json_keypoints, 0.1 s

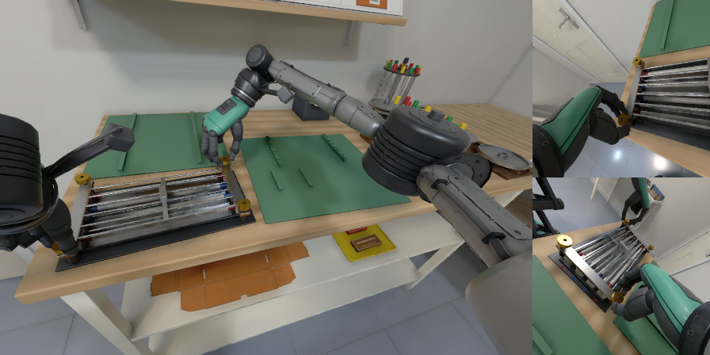R 637 -133 874, 0 0 -100, -26 97 0, 19, tips 15 28 125, 24 62 126, 6 61 126, -10 40 66, -22 39 60. L 483 144 872, 0 0 -100, -77 -63 0, 19, tips 15 -29 124, 23 -63 124, 6 -63 124, -10 -40 64, -21 -39 58. Base. Head -22 25. Camera 204 -35 1183, 69 -35 -63, -37 -92 10
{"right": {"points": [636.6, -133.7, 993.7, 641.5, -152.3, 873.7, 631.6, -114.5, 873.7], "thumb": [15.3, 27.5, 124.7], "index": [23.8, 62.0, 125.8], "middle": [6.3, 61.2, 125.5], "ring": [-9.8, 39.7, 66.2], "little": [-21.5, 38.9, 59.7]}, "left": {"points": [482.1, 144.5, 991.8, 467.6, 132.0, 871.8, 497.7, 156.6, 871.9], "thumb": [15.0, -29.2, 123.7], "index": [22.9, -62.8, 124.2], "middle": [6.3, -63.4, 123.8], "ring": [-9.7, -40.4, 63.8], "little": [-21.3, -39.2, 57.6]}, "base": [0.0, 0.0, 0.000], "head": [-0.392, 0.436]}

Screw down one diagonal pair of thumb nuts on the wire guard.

{"right": {"points": [637.4, -132.8, 993.4, 640.5, -144.8, 873.5, 633.2, -122.4, 873.4], "thumb": [15.8, 36.6, 122.2], "index": [23.3, 59.7, 124.3], "middle": [6.3, 59.5, 123.5], "ring": [-9.8, 40.2, 65.3], "little": [-21.0, 39.4, 58.8]}, "left": {"points": [483.4, 145.5, 991.5, 475.9, 137.7, 871.5, 491.9, 152.9, 871.5], "thumb": [17.2, -48.2, 118.1], "index": [22.6, -56.4, 122.3], "middle": [6.3, -57.4, 121.8], "ring": [-9.7, -40.2, 60.9], "little": [-20.6, -39.2, 56.2]}, "base": [-0.1, 0.0, 0.000], "head": [-0.389, 0.435]}
